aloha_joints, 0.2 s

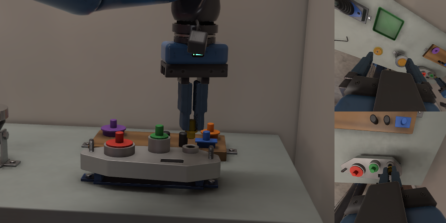R joints 52 1 93 0 -94 -52, 304 -502 96, 0 0 -100, 0 -100 0, 12. L joints -32 32 80 0 -113 32, 531 -68 273, 0 0 -100, 0 -100 0, 94. Torso joints 831. Camera -465 -317 293, 96 -18 -23, -18 -98 3
[-0.562, 0.564, 1.401, 0.000, -1.965, 0.562, 1.00, 0.905, 0.020, 1.622, -0.001, -1.643, -0.903, 0.12, 0.831]

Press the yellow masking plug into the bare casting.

[-0.561, 0.564, 1.400, 0.000, -1.965, 0.561, 1.00, 0.904, 0.019, 1.601, -0.001, -1.620, -0.902, 0.00, 0.831]
